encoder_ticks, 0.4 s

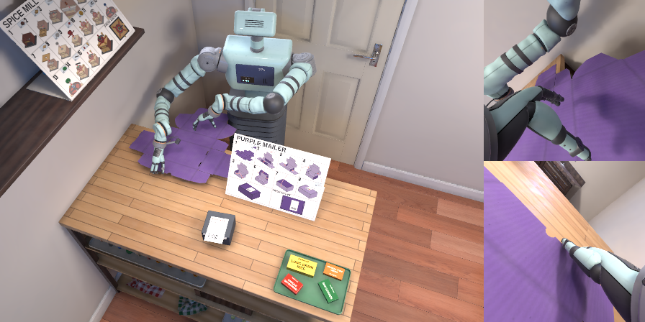R joints 25 52 -11 98 60 -87 61, 534 -400 892, 0 0 -100, 97 -25 0, 0, tips 54 80 67, 19 67 88, 4 71 93. L joints 103 4 -93 99 65 -51 75, 274 -236 930, 3 -3 -100, -26 97 -3, 81, tips 13 11 103, 17 -90 104, 3 -90 105. Torso joints 269. Base. Camera 1622 237 2446, -60 -13 -79, -17 98 -3
2332,2635,1927,3158,2729,1053,2742,0,54,80,67,19,67,88,4,71,93,3222,2089,987,3173,2792,1469,2905,81,13,11,103,17,-90,104,3,-90,105,269,0,0,2048

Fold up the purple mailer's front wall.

2332,2635,1927,3158,2729,1053,2742,0,54,81,67,19,67,88,4,71,93,3230,2090,976,2943,3125,1646,2281,81,13,10,104,17,-90,104,4,-90,105,269,0,0,2048
